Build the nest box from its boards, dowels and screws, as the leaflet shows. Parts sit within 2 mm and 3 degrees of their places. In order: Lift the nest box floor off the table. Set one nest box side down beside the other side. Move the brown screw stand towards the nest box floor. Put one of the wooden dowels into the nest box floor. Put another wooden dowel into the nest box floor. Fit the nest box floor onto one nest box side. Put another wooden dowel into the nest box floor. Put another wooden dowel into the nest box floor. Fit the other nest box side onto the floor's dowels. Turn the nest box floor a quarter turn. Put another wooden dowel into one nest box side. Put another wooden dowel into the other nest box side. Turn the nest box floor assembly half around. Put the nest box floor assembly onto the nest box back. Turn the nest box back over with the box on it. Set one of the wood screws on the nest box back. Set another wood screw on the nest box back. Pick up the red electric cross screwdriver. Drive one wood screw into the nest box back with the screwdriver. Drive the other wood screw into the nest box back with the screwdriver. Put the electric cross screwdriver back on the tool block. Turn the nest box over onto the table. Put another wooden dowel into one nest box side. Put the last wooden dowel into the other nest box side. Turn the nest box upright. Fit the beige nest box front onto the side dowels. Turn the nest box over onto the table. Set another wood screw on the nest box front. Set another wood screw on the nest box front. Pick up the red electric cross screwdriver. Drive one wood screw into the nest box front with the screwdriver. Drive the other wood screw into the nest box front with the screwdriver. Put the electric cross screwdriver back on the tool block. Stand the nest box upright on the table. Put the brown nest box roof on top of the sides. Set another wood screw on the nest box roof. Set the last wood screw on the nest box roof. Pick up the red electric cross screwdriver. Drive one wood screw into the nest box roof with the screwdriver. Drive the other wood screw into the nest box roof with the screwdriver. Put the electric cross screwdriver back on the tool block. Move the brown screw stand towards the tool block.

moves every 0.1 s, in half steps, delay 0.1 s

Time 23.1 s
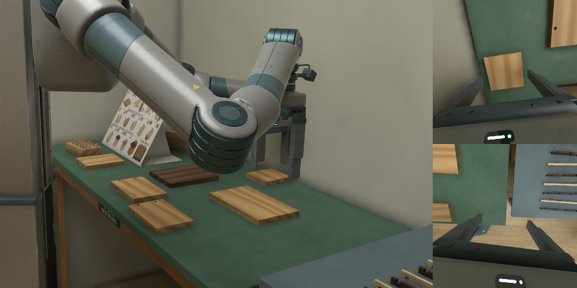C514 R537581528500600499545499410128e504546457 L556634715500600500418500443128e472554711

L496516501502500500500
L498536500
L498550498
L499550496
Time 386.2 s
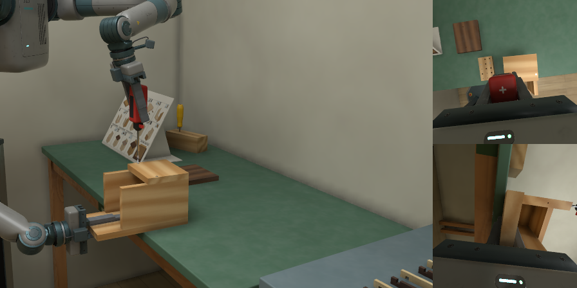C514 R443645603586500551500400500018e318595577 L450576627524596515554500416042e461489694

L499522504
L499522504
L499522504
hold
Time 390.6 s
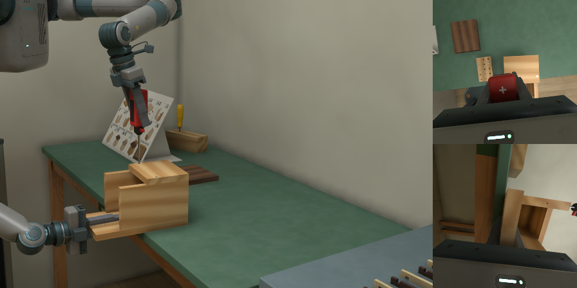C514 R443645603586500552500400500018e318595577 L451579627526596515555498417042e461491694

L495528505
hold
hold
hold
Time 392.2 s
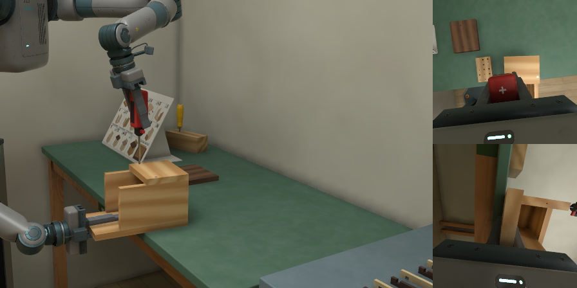C514 R443645603586500552500400500018e317595577 L451580627526595514555497417042e461492694

hold
hold
hold
hold
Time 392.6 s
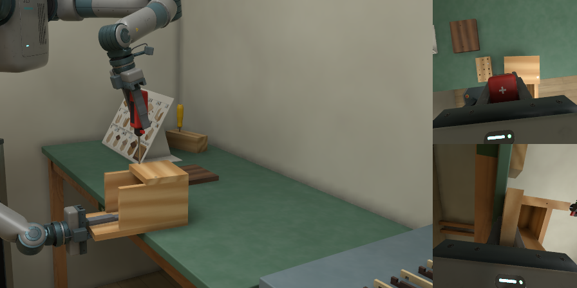C514 R443645603586500552500400500018e318595577 L451580627526595514555497417042e461492694

hold
hold
L491524506
hold
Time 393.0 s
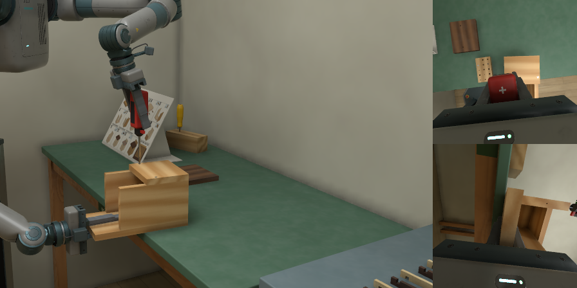C514 R443645603585500552500400500018e318595576 L451580627526595515555498417042e461492694

hold
hold
hold
hold
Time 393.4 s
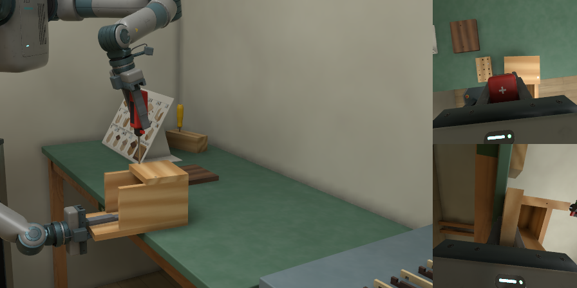C514 R443645603585500552500400500018e318595577 L451581627527595515555497417042e461492693

hold
hold
hold
L491524506
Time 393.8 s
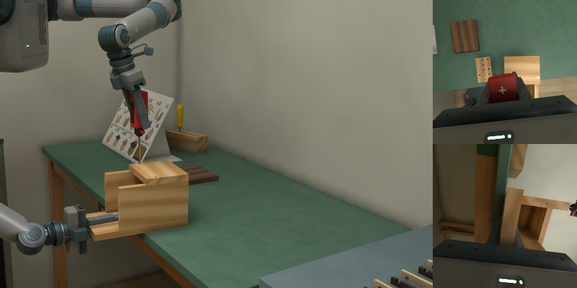C514 R443645603585500552500400500018e317595576 L451581627527595514555497417042e461492693

L492526508
hold
L492528508
hold
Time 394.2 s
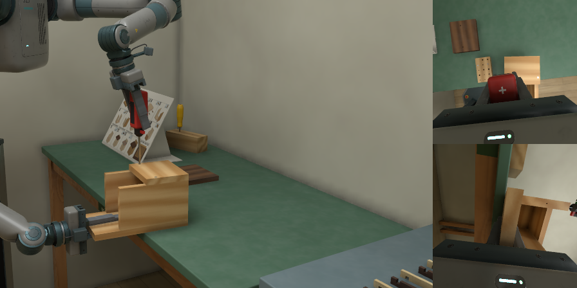C514 R443645603586500552500400500018e318595577 L451581627527595514555497417042e461493693

hold
L491528506
hold
hold
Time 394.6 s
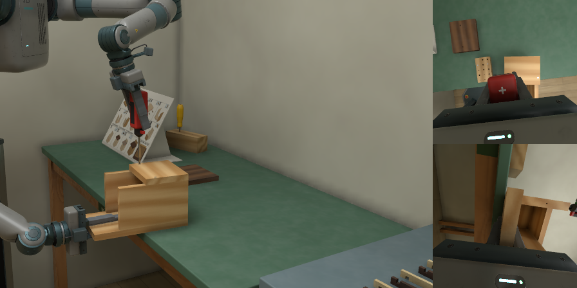C514 R443645603586500552500400500018e317595577 L451581627527595514556497417042e461493693

hold
hold
L492526508
hold
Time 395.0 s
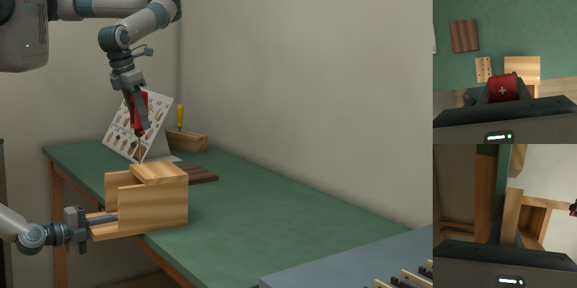C514 R443645603586500552500400500018e317595576 L451581627527595514555497417042e461493693

hold
hold
hold
hold
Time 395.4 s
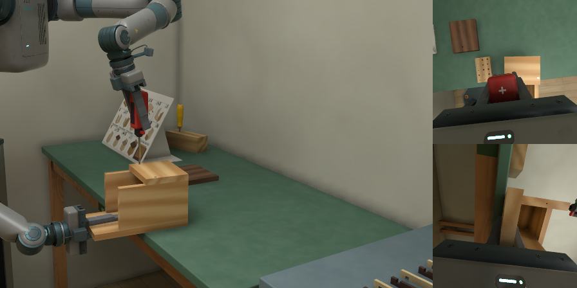C514 R443645603586500552500400500018e317595577 L451581627527595514556497417042e461493693

hold
hold
hold
hold
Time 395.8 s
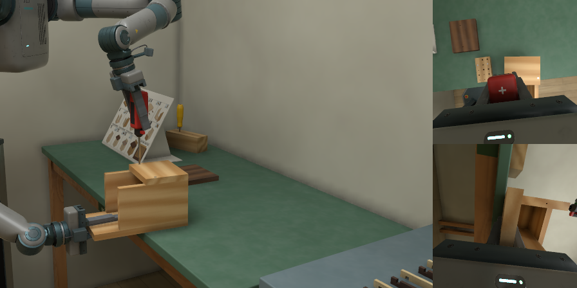C514 R443645603586500552500400500018e317595577 L451581627527595514556497417042e461493693

hold
L490508508
L492490508
L489470507
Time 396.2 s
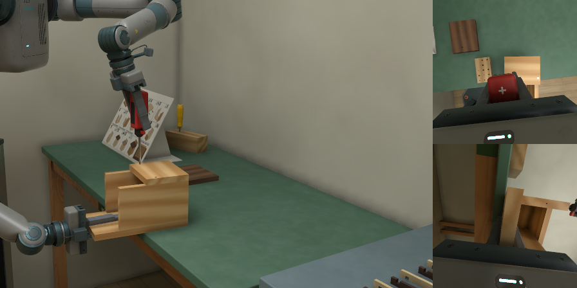C514 R443645604585500553500400500018e318595576 L451581627527595515555497416042e461493694

L489450505
L488440503e499460506
Re501500504 L495440503
L497458503
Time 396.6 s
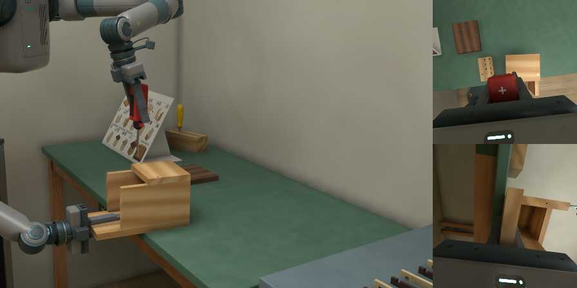C514 R444645604585500552500400500018e317595576 L450574627524596515554500416042e461488695

hold
hold
L498496502
hold
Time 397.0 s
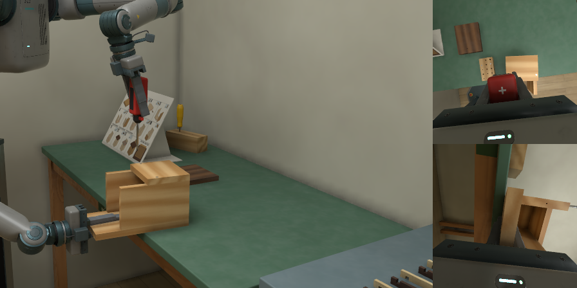C514 R444645604585500552500400500018e317595576 L450571627524596515554500416042e461485695

hold
L497472513498492500500
L500448527496482501500
L505426560495470503500
L511420594493462504500
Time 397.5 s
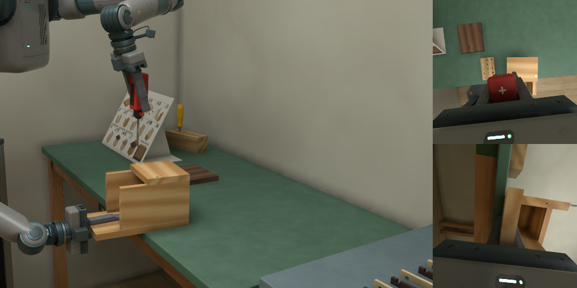C514 R444645604585500553500400500018e318595576 L451565630523596515560499420042e462482699

L516428628493456506500
L519440649493454506500
L521456661495452505500
L523468667495454505500e484482676
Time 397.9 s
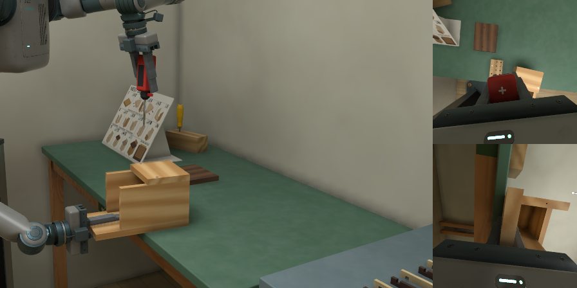C514 R444645604585500552500400500018e317595576 L454555652516597516578497437042e463477723

L521480669497456505500
L521486669497456503500
L521492669499458504500
L521498669499458504500
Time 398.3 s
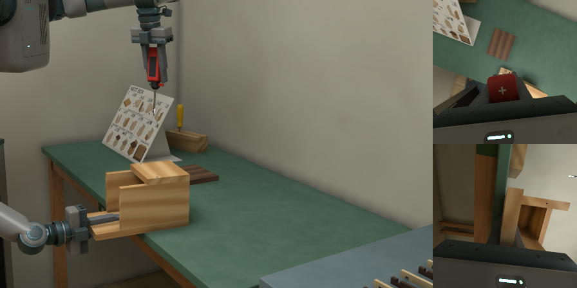C514 R444645604585500552500400500018e317595576 L458553679510598516591498458042e458476752

L523502669499460504500
L523506669500460502500
L523508667500460502500e415518644
L521512667500460502500e410520631
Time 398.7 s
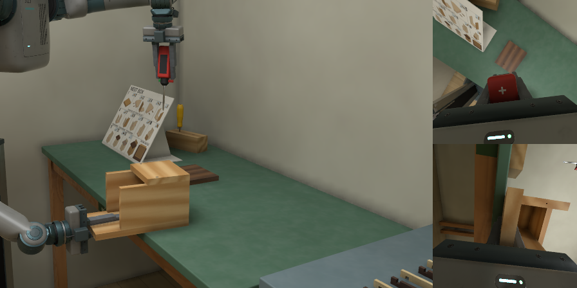C514 R444645604585500552500400500018e317595576 L463554706504598517598500480042e446479778

L522514665500460502500e408520619
L522518665503460503500e407522609
L522520665503460503500e410526594
L522524665505460503500e415524580
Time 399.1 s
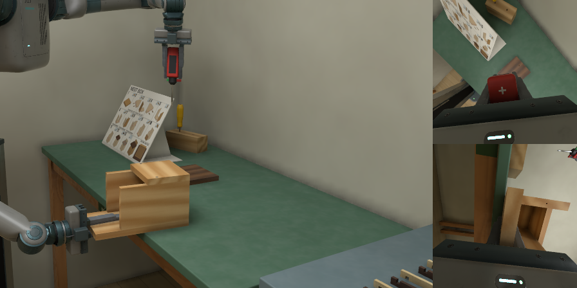C514 R444645604585500552500400500018e318595576 L467557733498598517600502502042e430483797

L522526663504462501500e419524569
L522528663504462501500e423520560
L521532661504460501500
L523536661506460501500
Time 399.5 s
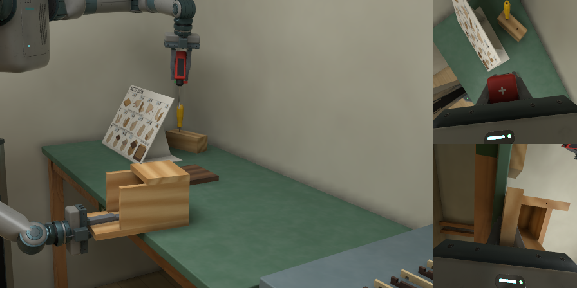C514 R444645604585500552500400500018e317595576 L471562759492598517597503524042e417487808

L523540659507460503500
L522546657507460503500
L522550655509460502500e480520513
L522556653508460500500e491516506
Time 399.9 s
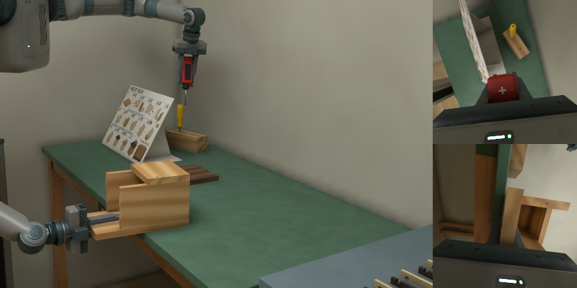C514 R444645604585500552500400500018e317595576 L475570785486597518589505546042e410491813

L523566649510458500500
L521576641511458502500
L519588623513458501500
L514596601513460501500
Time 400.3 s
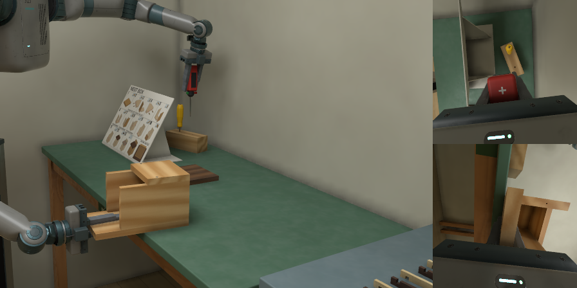C514 R444645604585500552500400500018e317595576 L478581806480596518577504563042e409493813

L509594568510468500500
L506580536508478498500
L503552514
hold
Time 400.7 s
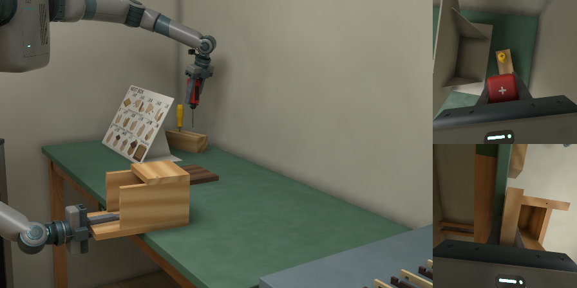C514 R444645604585500552500400500018e317595576 L479597818476595519565501576042e416501809

L500506498
L497498497500498500500
hold
hold
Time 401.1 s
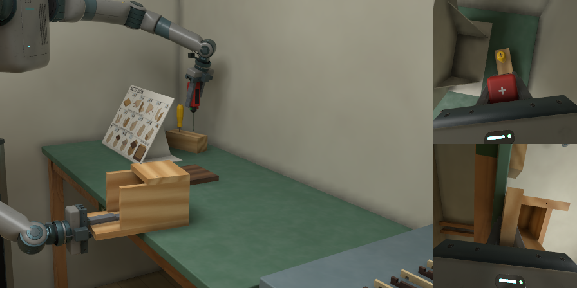C514 R444645604585500552500400500018e318595576 L479598818476595519564500577042e416502808

hold
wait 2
L499494494
L498494492
hold
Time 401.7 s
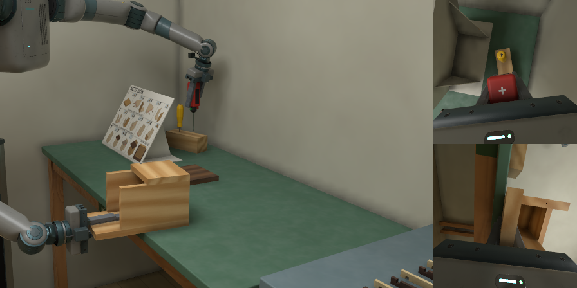C514 R444645604585500552500400500018e318595576 L479598818476595519564500577042e416502808

hold
L497494497
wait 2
L500508498
L502520498502502498500e514504491
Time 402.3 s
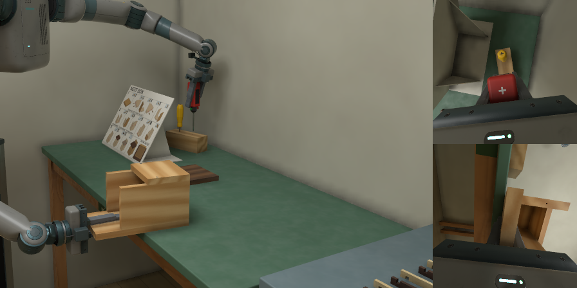C514 R444645604585500552500400500018e318595576 L479598817476595519564500577042e416502808

L502528498
L500530498
L498534498
L496542499
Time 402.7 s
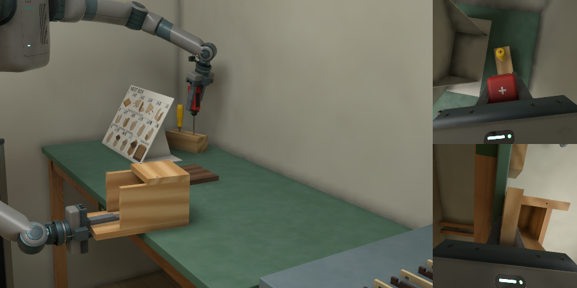C514 R444645604585500552500400500018e318595576 L480603817477595520564500577042e418503807

L498548498
L498554498
L497556497
L497554497
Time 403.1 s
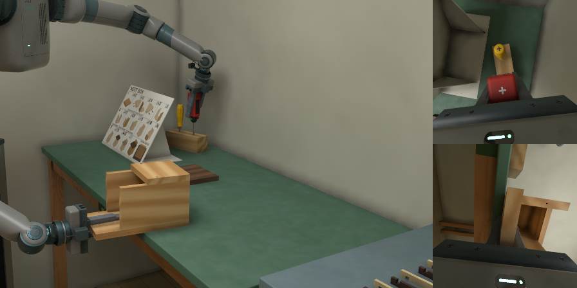C514 R444645604585500552500400500018e318595576 L480612817477595520564500576042e420508804

L498536498
L498518498
hold
hold
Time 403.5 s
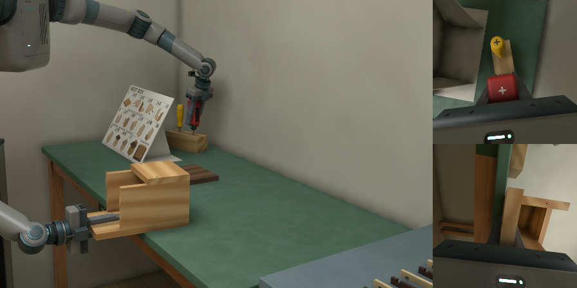C514 R444645604585500552500400500018e318595576 L480618817477595520564500576042e422511803

hold
L498500498500500500524
hold
hold
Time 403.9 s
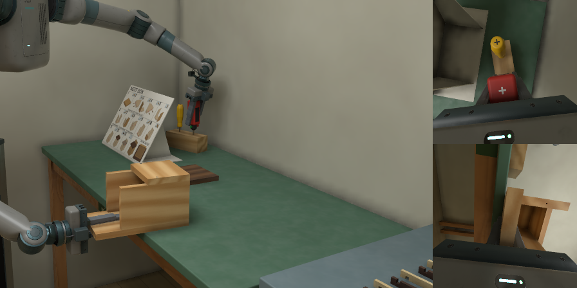C514 R444645604585500552500400500018e318595576 L480618817477595520564499576054e422511803

hold
L498480498
L498452498
L498420498e487456517
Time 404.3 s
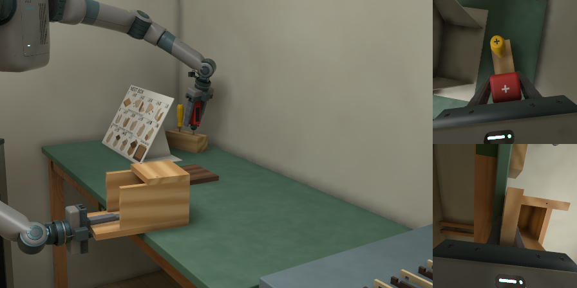C514 R444645604585500552500400500018e318595576 L480618817477595520564500576066e421510804

L496398499
L498386498
L496380499
R498484498 L496374499
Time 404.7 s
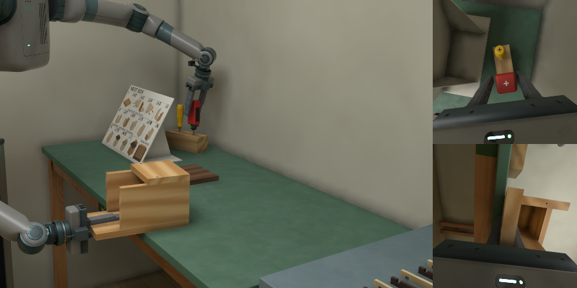C514 R444645604585500552500400500018e318594576 L480602817477595520565499576066e417501808

R498464498 L496368499
R498438498 L496372499
R498414498 L495384497
R498396498e483494489 L496410499e495468503
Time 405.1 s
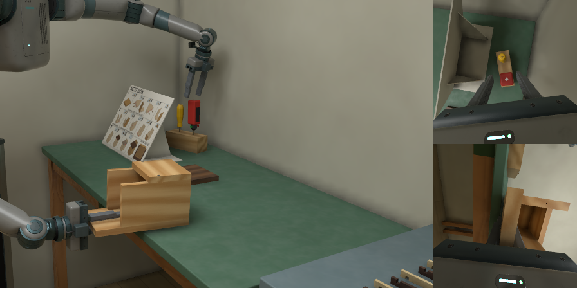C514 R444642604585504552503400501018e315593574 L480584817478595520565499576066e413496810

R500384500e465480463 L496446499
R498386500e470478456
R498396500e476478456
R497420503e486486474
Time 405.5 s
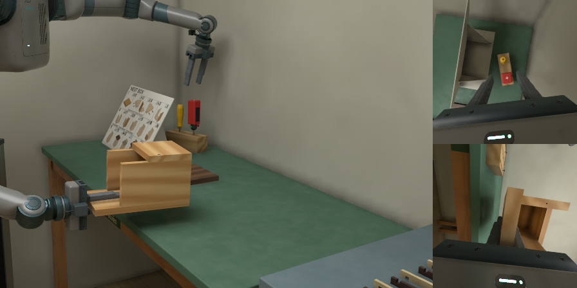C514 R444625604586503551503400501018e307588564 L480574817477595520564499576066e412492811

R498450500e494496493
Re500502508
hold
hold
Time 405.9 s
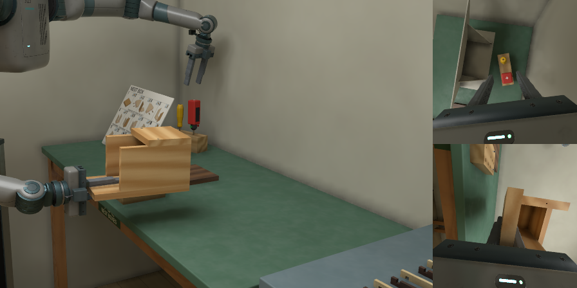C514 R444618604585502552502400501018e307586561 L480573817477595520564500576066e412492811

hold
hold
B501500501
B502500503
B504499506
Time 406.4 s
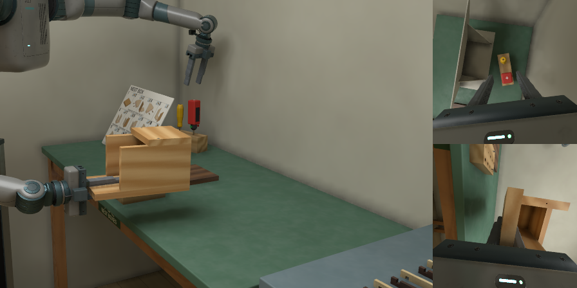C514 R444617604585502552502400501018e307586561 L480573818477595520564499577066e412492811

B506498508
B507498510
L499496496 B508498511
R498492498504500491500 B509498513
